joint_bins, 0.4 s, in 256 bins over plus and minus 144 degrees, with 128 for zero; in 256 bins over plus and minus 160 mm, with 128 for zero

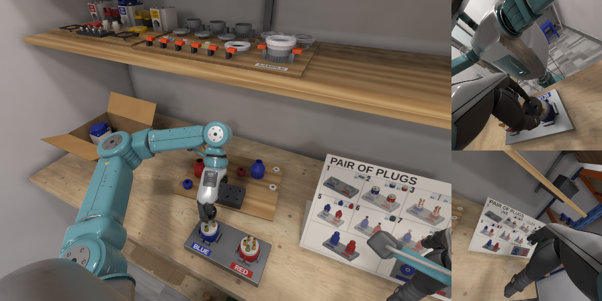R joints 116 21 -51 99 70 -113 66, 491 -75 342, 9 11 -99, 99 6 10, 96, tips 15 -12 123, 21 106 124, 4 106 125. L joints 113 71 -89 108 136 -101 -86, 360 302 134, 0 0 -100, 67 74 0, 27, tips 15 -18 124, 15 -76 126, 7 -45 63. Torso joints 244. Base. Camera 202 -31 668, 42 64 -65, 84 -55 0

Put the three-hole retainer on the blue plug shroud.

128 128 128 128 128 128 128 255 128 128 128 128 128 128 128 128 128 126 126 128 130 127 128 126 32 128 128 128 128 128 128 128 128 128 128 128 128 128
